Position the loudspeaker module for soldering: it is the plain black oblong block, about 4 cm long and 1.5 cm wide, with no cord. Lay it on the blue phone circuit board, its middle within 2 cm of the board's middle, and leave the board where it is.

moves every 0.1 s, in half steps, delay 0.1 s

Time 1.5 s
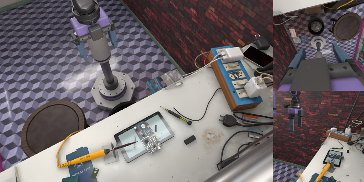C559 R463616357500600500412500452094e441503389

hold
R513500488497500499500
R534502471495500498500
R555504454491500495500
R571506441489500494500
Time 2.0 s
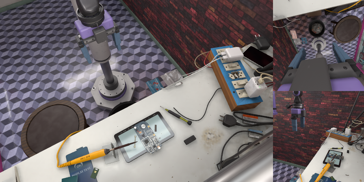C559 R468616353501600497412500452094e443504387

R579508433489500494500
R582510432486500493500
R581512433486500493500
R581514433486500493500
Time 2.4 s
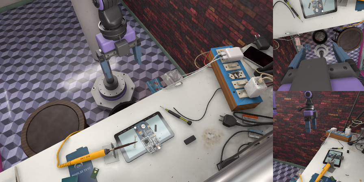C559 R485618338506599488412500452094e453510381

R578516432486500493500
R578518432486500493464
R578522432486500493500
R579526433488500492500
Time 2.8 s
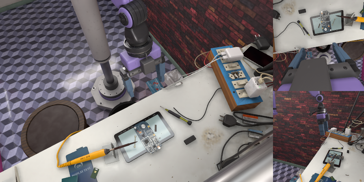C559 R503622323511597479412500452094e463519375

R575530435488500492500
R574536433485500491500
R571542435485500491500
R569548437486500493500e537592479
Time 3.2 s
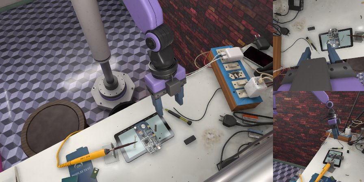C559 R519629309517594470412500452058e474533369

R564556439486500493500
R557564444486498493500
R546564453486498493500
R533560465489500494500
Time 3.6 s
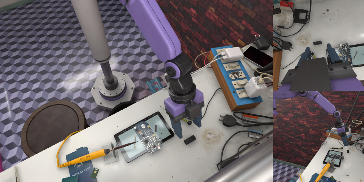C559 R531640297521590462413500451058e482555364

R521546476491500495500
R512532487
R505518491497500499500
hold
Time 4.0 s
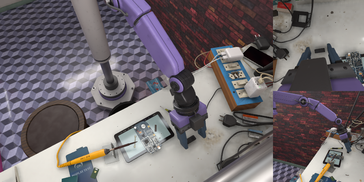C559 R537651292524587457413500451058e485572364

hold
hold
R500502500
R496508502
R495514504
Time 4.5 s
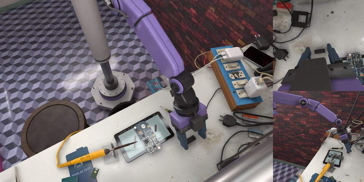C559 R537652292524587457413500451058e485573365

R495514504
R499510503
hold
hold
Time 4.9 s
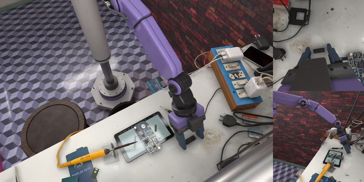C559 R536654292524587457413500451058e485574365

hold
R500500500500500500460
R500500500500500500460
R500500500500500500460
R500500500500500500460
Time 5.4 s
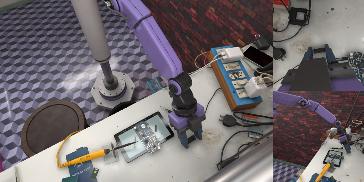C559 R536654292524587457413500451039e485575365

R500500500500500500490
R500500500500500500490
R500500500500500500490
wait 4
R494480500
R481462501
R458456504
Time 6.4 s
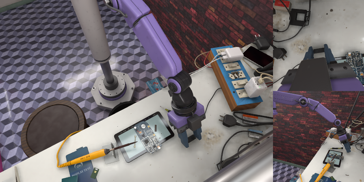C559 R536653292524587456413500451039e485572364

R437458509
R418470510
R408488512500498500500
R406506512
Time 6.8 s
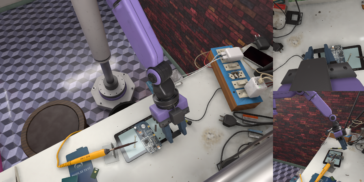C559 R520644294525586456413500451039e476554362

R414520511e445484492
R435530509
R457536507
R480530504
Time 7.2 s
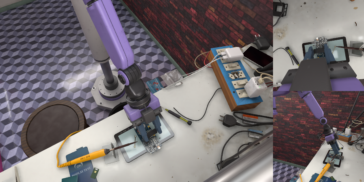C559 R504648296525586456413500450039e465549360

R491520499500498500500
hold
R500502500
hold
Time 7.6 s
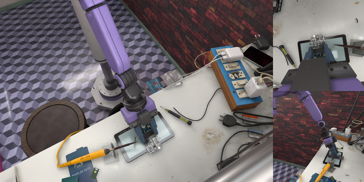C559 R502652296525586456414500450039e463552359

hold
R500502500500500500510
hold
hold
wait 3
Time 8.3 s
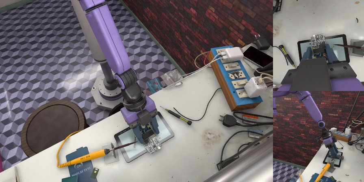C559 R502652296525586457414500450049e463552359

R499486503
R498466505
R493444514
R487426527
R485420538
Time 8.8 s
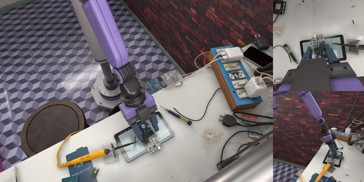C559 R501645298525586456414500450049e462545360

R481428544
R485450536
R492478518
hold
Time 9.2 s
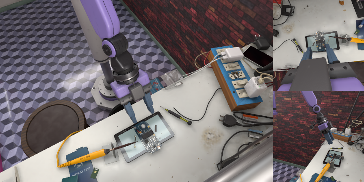C559 R497630306526586456414500450049e459529367

hold
hold
hold
hold
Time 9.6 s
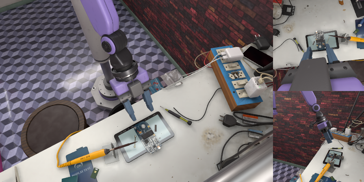C559 R497629307525586457414500450049e459528367

hold
hold
hold
hold
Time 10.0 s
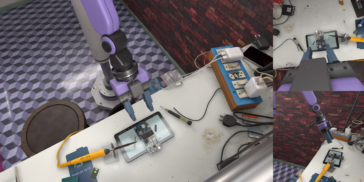C559 R497629307525586457414500450049e459528367

done
